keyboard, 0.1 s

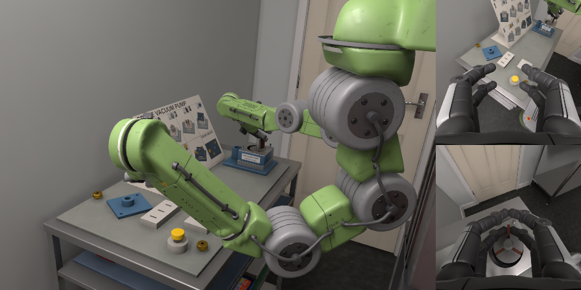R 222 495 1426, 65 60 47, 60 -2 -80, 0, tips 19 -6 146, 18 7 146, -18 9 146, -18 -9 146. L -118 342 716, -6 56 83, 99 -5 10, 43, tips 18 30 146, 18 -30 147, -18 -30 147, -18 30 147. Base. Camera 644, 2 36 93, 100 -5 0

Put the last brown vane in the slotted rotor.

R> f1
